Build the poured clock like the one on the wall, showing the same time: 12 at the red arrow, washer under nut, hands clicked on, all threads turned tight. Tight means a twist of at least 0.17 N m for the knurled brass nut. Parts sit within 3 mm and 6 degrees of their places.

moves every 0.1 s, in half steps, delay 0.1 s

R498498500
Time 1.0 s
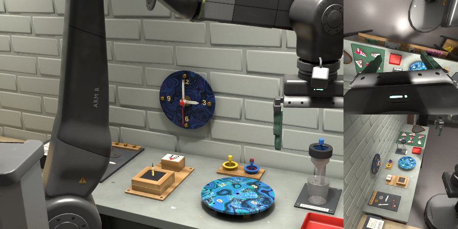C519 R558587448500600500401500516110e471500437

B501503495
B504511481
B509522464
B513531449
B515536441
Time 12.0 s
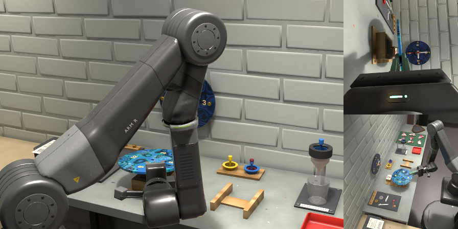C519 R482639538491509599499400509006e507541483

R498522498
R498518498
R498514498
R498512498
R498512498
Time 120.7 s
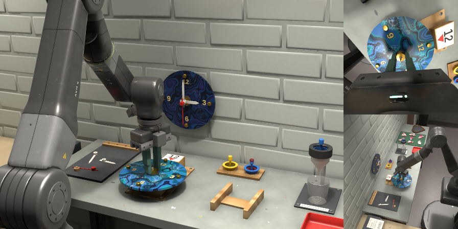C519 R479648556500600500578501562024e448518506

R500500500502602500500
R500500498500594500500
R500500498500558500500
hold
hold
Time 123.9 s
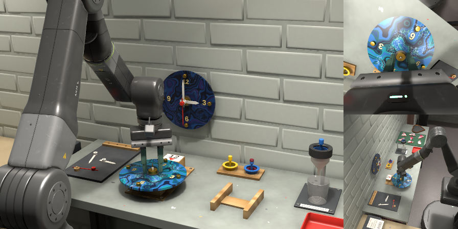C519 R480648556500600500402500479032e448518506

R500498498500396500500
R500498500500396500500
R502500500500404500500
R502498498500440500500
R500498498
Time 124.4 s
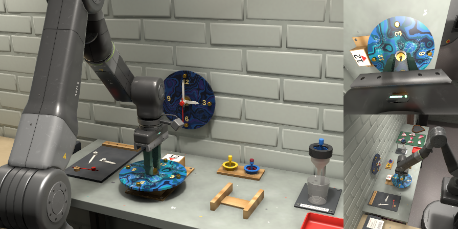C519 R480648556500600500458500409032e448518506

hold
hold
R500500498500500500468
hold
hold
hold
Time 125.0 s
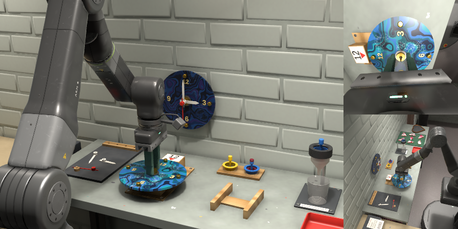C519 R480648556499600500462499407024e448518506

hold
hold
R500498498502524498500
R500500498500566498500
R500500498500594500500
R498500498502602500500
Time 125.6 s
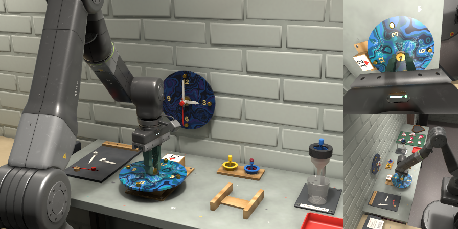C519 R480648556500600499434500425024e448518506

R498500498502604500500
R498500498500604500500
R498500498500604500500
R498500498500604500500
R498500498500604500500
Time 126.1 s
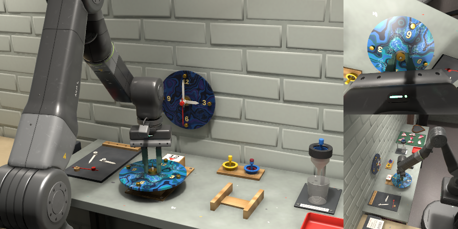C519 R480648556500600500401500515024e448518506

R498500498500604500500
R498500498500604500500
R498500498500604500500
R498500500500604500500
R498500500500604500500
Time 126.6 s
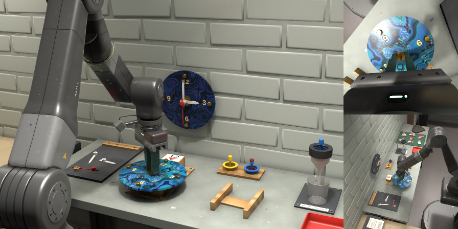C519 R479648556500600500459500591024e448518506

R498500500502606500500
R498500500502606500500
R500500500500606500500
R502500500500604500500
R500500500500606500500
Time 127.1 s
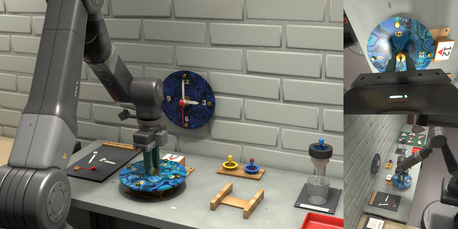C519 R479648556500600499554501584025e448518507

R500500500502606500500
R502500498502604500500
R502498498500606500500
R500498498500582500500
R500498498500540500500
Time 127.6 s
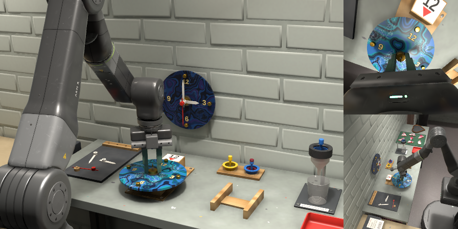C519 R480648556500600500600500503025e448518507

hold
hold
R500498498500500500510
R500498498500500500508
hold
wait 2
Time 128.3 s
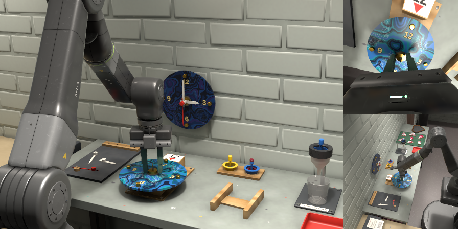C519 R480648556500600500600500493032e448518507

hold
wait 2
R498498498500456500500
R498498498500410500500
R500496498500394500500
R500496498500394500500
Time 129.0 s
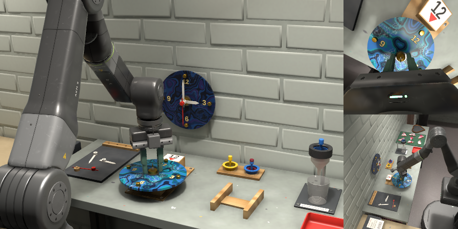C519 R479648556500600500596500526032e448518507

R499498496500394500500
R497500497500392500500
R498498498500392500500
R500498498500402500500
R500498498500440500500
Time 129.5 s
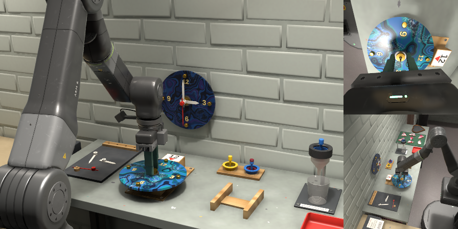C519 R479648556500600500527500596032e447518506

R500500498500480500500
hold
hold
R500498498500500500468
hold
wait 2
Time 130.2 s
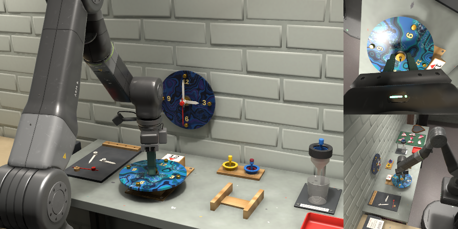C519 R479648556500600500500500600032e447518506

hold
hold
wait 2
R500498500502508500500
R500500500502546500500
R500502500502586500500
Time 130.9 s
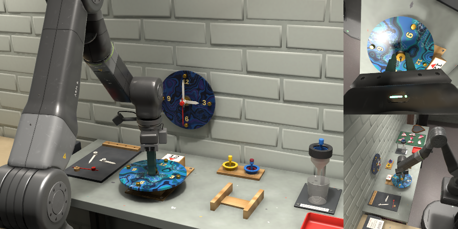C519 R479648556500600500507500600024e447518506

R500502500500604500500
R500500500500608500500
R500500500502610500500
R500500500502608500500
R500500498500608500500
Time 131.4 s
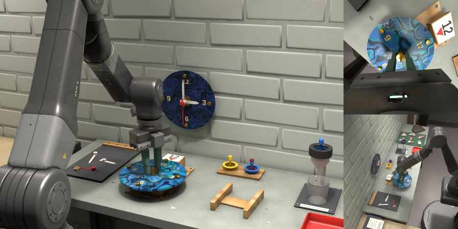C519 R479648556500600500587500549025e448518507

R502500498500602500500
R499500496500562500500
R499498496500522500500
hold
R498498498500502500500
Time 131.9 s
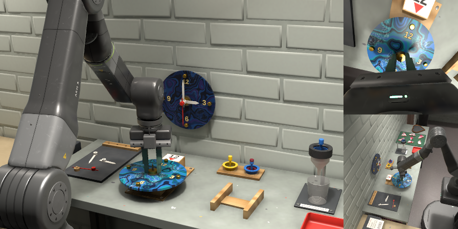C519 R480648556500600500600500493024e448518507

hold
hold
R500498498500500500510
R500498498500500500508
hold
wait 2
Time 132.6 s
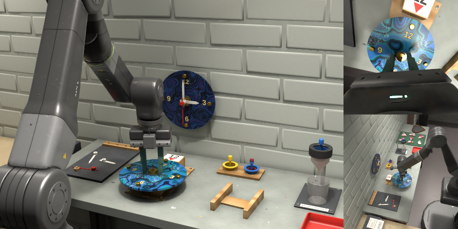C519 R480648556500600500600500493032e448518507

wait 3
R500488498
R498474500502498500497
R488454509506492499500
R476444522508482498500
R462450535507472496500
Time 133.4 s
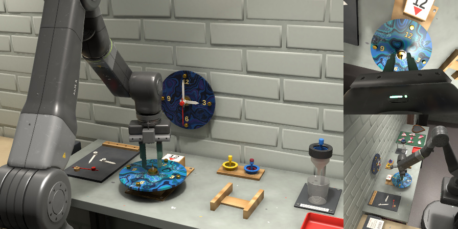C519 R479643557500600502600500496031e446515503

R455466547505466497500
R450480552504464499500
R451490549502464500500
R453494547502464498500
R453498547502462498500
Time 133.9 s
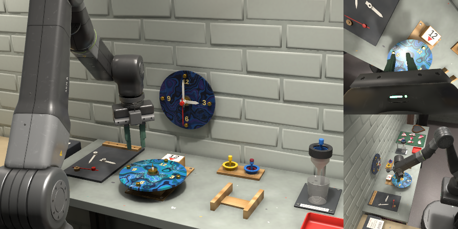C519 R467634570501600507596497527029e439514502

R453500547500462500500
R453502547500464500500
R453506547500464498500
R453510547500464498500
R451516549500464498500
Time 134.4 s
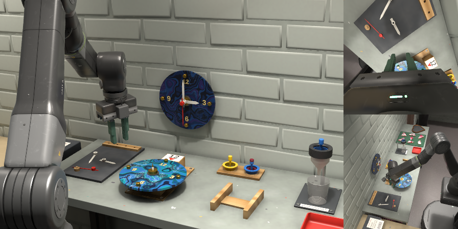C519 R453635584501600506581496559029e433519510

R451524549498464498500
R451542547496466499500
R456558542494468501500
R473556526494478501500
R490542510496488499500
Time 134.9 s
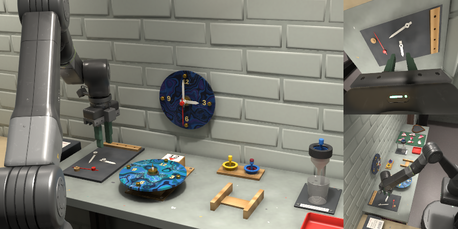C519 R440645598500600503556498583029e426531523

R498522500498494500500
R502508498
hold
hold
hold
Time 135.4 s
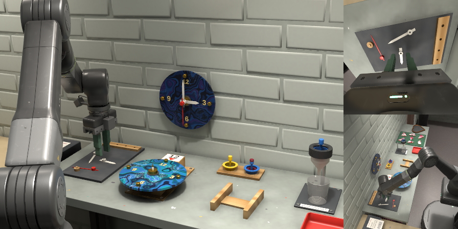C519 R439652599500600500551500586029e426535527

R500508498
R500520498
R502524498
R502520498
R502516498
R502512498
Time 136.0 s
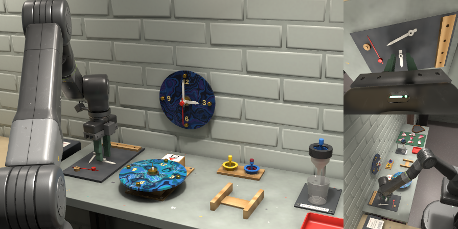C519 R439657599500600500551500586029e425538529

R502506498
hold
hold
R500498498500500500471
hold
hold
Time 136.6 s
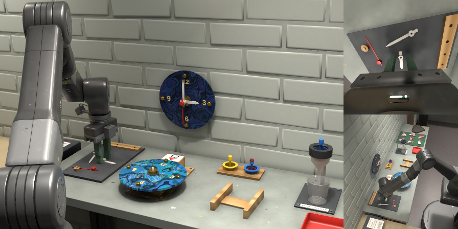C519 R439658599500600500551500586029e425539530

hold
hold
hold
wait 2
R501486496
R503472495
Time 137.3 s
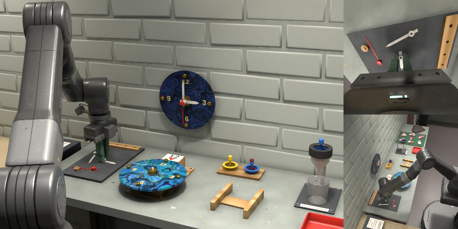C519 R438658599500600500551500586012e425539530

R508450490504498499500
R516434480508496498500
R532430460506494501500
R549438444504494499500
R561454432502494500500
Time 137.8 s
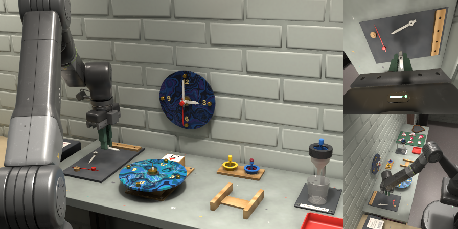C519 R444643593500600505548496587012e428528521

R566468425500492500500
R569478422498494498500
R571486421498494498500
R571492421496496499500
R571496421496498499500
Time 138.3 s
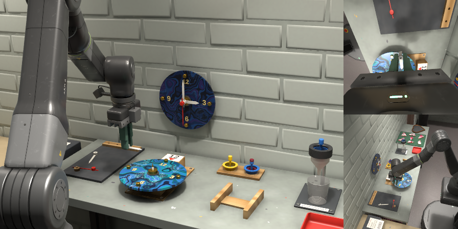C519 R461637575500600505543496590012e437517507

R569498422496500499500
R564500425496504499500
R549506442496504501500
R533512462496504501500
R514508481
